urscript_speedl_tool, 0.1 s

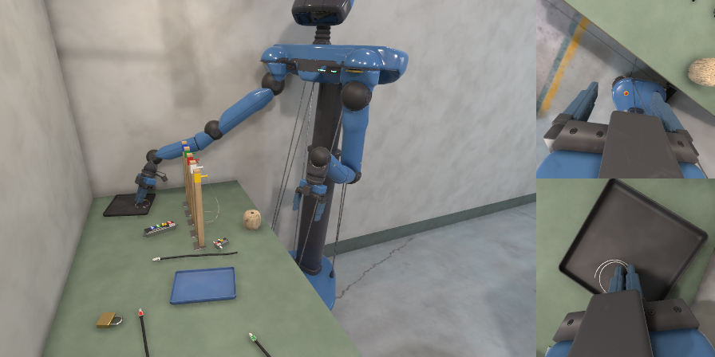R -597 679 1163, -30 88 -37, -79 0 62, 9. L 177 551 906, -15 98 -16, -73 0 68, 94. Base. Camera 700, 2 42 91, 100 -5 0

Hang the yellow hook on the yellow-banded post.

speedl(in_tool([0.000, 0.000, 0.000, 0.00, 0.00, 0.00]), a=5) # right
rq_move(255) # right
speedl(in_tool([0.000, 0.000, 0.000, 0.00, 0.00, 0.00]), a=5) # left
rq_move(0) # left
set_base([0.000, 0.000, 0.00])
